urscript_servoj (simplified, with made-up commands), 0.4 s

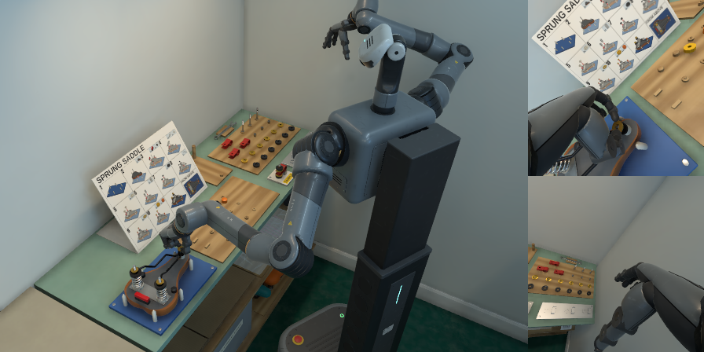R joints 61 87 -32 123 80 -85 53, 550 -254 501, 0 0 -100, 100 0 0, 96, tips 17 -13 122, 29 106 123, 6 107 125, -18 107 121. L joints -47 42 21 120 42 -51 16, 292 542 88, -11 -3 -99, -94 -32 11, 6, tips 16 -29 108, 25 -58 109, 6 -45 63, -14 -43 56. Torso joints 758. Base. Camera -789 953 1287, 65 -44 -62, -54 -84 3
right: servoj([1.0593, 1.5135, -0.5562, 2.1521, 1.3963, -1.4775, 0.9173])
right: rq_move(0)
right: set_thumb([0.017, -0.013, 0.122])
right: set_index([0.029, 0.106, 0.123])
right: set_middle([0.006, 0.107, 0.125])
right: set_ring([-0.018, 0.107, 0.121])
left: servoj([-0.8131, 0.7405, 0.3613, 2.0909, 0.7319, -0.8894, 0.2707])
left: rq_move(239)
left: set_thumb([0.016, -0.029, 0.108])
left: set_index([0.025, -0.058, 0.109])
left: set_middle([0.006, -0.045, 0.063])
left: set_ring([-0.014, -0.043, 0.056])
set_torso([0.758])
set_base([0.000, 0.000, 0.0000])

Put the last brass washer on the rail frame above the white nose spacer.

left: servoj([-0.8030, 0.7415, 0.3487, 2.0788, 0.7260, -0.8906, 0.2724])
left: rq_move(255)
left: set_thumb([0.018, -0.036, 0.105])
left: set_index([0.024, -0.052, 0.106])
left: set_ring([-0.013, -0.043, 0.056])
set_base([0.000, 0.000, -0.0001])
